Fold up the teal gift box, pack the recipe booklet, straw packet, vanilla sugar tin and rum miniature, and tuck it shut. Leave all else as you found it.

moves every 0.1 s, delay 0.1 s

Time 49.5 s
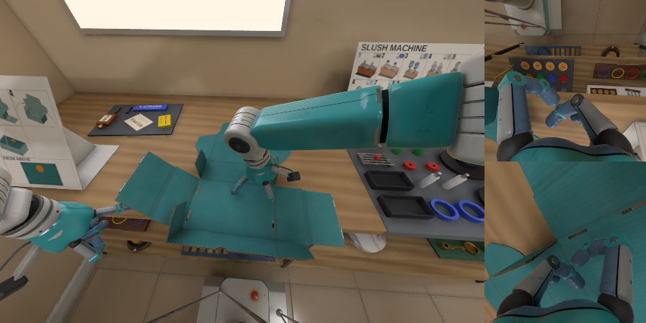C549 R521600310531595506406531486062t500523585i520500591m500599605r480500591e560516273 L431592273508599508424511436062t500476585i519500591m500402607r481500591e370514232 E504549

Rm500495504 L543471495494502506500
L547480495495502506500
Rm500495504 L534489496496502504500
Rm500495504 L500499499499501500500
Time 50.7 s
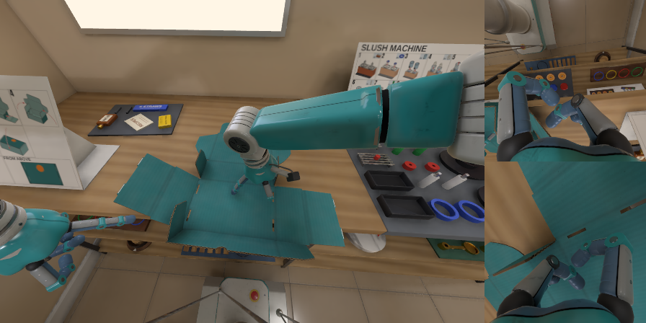C549 R521600310530595506406531486062t500523585i520500591m500599606r480500591e560516273 L427586263501600501416501445063t500477585i519500591m500400605r481500591e366509231 E504549

hold
hold
R506493489500507494500m500493505 L514488513498503503500
R509480482499515494500 L529477527496507506500
R508472482500518496500m500497503 L538477530496508507500
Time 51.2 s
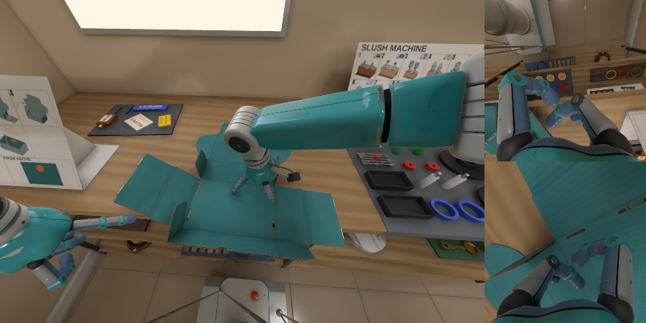C549 R523598307533594503406533492057t500523585i520500591m500594609r480500591e564515274 L431583267498600499415498448063t500477585i519500591m500400605r481500591e371513240 E504549

R506470481500518498500m500504498 L541484526497507506500
R511471473501517502500m500505496e534498503 L544492522498506505500
R518473465501516505500 L546498519498506504500
R522475462501515507500m500502498 L548500518499505503500
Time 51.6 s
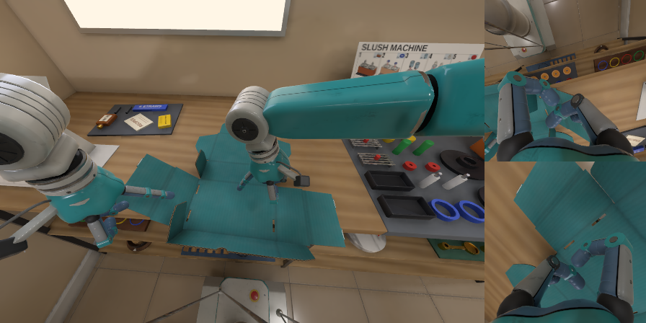C549 R527586296531595495407532517060t500523585i520500591m500597608r480500591e579515274 L449578278489599495410488457063t500476585i519500591m500400605r481500591e390523258 E504549

R522477462502514508500m500505495 L548500519499505502500
R525486462502510508500m500505495 L548500518499505502500
R529497462502506507500 L547502518499504502500e548499529
R532504461502503506500 L540512518500505502500e541493526
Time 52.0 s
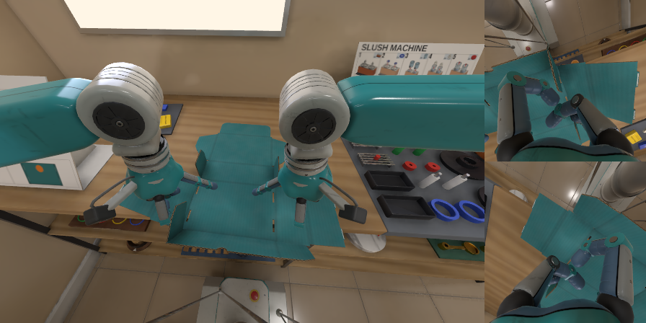C549 R537579280518598494408519534062t500523585i520500591m500599606r480500591e601518266 L470579286485599494408484465063t500476585i519500591m500400605r481500591e412526270 E504549

R533506461501501506500 L530524518500505501500e534496516
R532506460501500505500 L519536514500504500500
R529507459502500505500 L511543510500504500500
R521509456 L505544506
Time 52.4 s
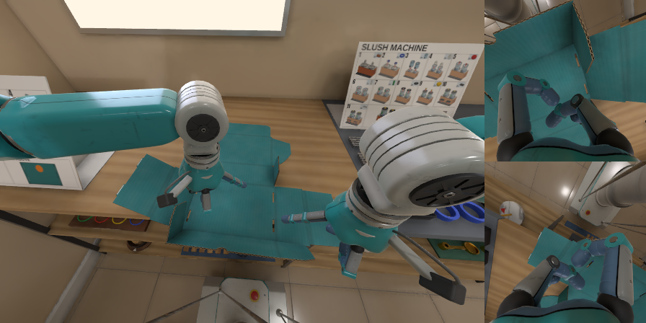C549 R551581263510599496407510536062t500523585i520500591m500599606r480500591e619518251 L482591294483598495406482471063t500477585i519500591m500400605r481500591e425526274 E504549

R512513456 L501540502e514513486
R505524468 L499532499501500499500
R502535484 L499523499
R502540504 L498515499m500502503
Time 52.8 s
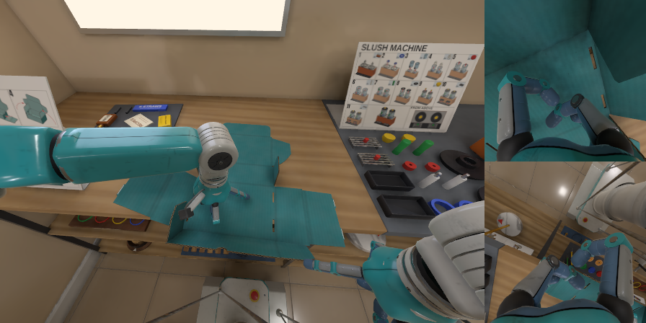C549 R556590248508600497407508537062t500523585i520500591m500599606r480500591e622522242 L483606295485599496405484472068t500477585i519500591m500396600r481500591e429530270 E504549

R503538520 Lm500503504
R504526528 L499508499
R504511531 Lm500503504
R503498532500497501500 Lm500503504
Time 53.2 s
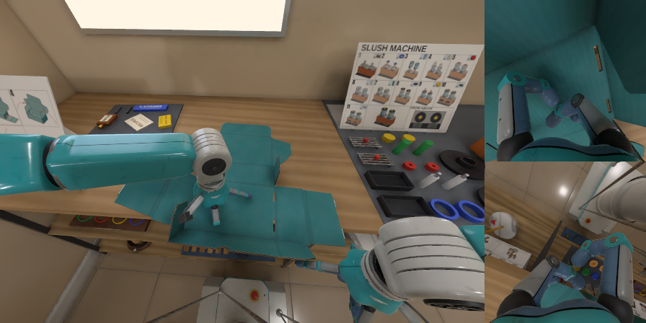C549 R557604256508600497407509537062t500523585i520500591m500599606r480500591e619524244 L483608295490599498404489472068t500477585i519500591m500395599r481500591e427531269 E504549

R502490533500494500500
R497486533500493500500
R489485531500493500500
R482487527500493500500
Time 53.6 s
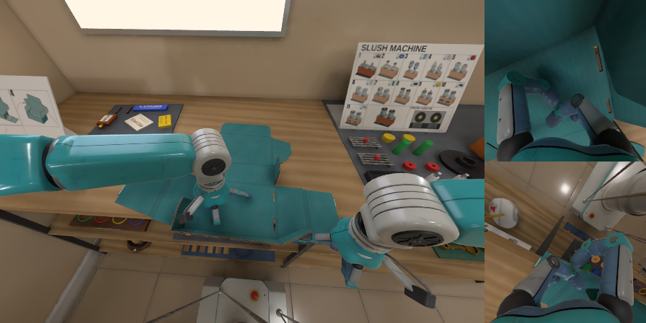C549 R556600269508600498404509528061t500523585i520500591m500597607r480500591e616520253 L483608295490599498404490472068t500476585i519500591m500395599r481500591e427531269 E504549

R477490523500492501500
R474495519500489501500
R472500516500485500500e473499520
R472505510500484500500e473501517
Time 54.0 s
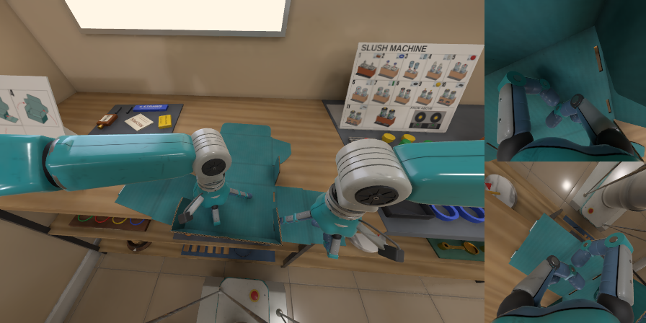C549 R546598279509600499401509513060t500523585i520500591m500597608r480500591e606519262 L483608295490599498405489472068t500476585i519500591m500395599r481500591e427530269 E504549

R474508503500484500500
R480510498500485500500
R486509496500488501500 Lm500504505
R493506497500493500500
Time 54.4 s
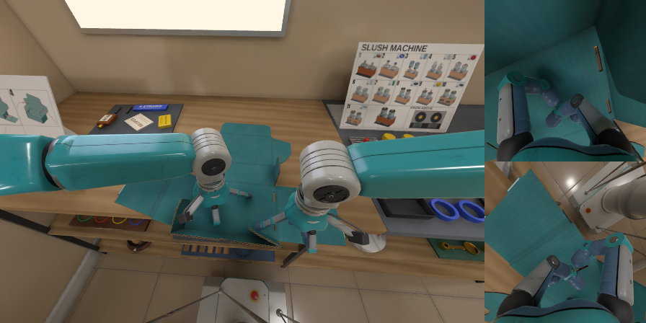C549 R536601280509600501401509490062t500523585i520500591m500599606r480500591e597521265 L483608295490599498404490472068t500477585i519500591m500395599r481500591e427531269 E504549

R498502498500497500500
hold
R501500499
Lm500505506
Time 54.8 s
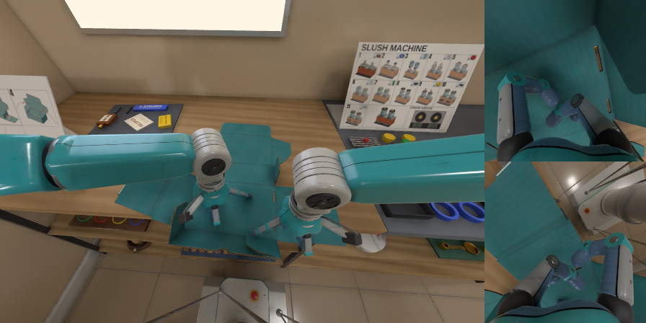C549 R535602280508600501401508486062t500523585i520500591m500599606r480500591e596521265 L483608295490599498404490472068t500477585i519500591m500395599r481500591e427531269 E504549

hold
R502499502500501499500
R509499512500505500500
R517499522500510500500
R524498517500514500500
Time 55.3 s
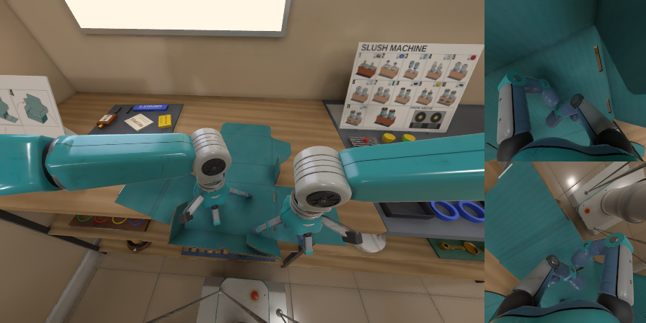C549 R537602283508600501401508492063t500523585i520500591m500599605r480500591e598520265 L483608295490599498404490472068t500477585i519500591m500395599r481500591e427531269 E504549

R528496505500516500500 Lm500506507
R528495498500517500500
R527495496500517500500
R522496488501516500500
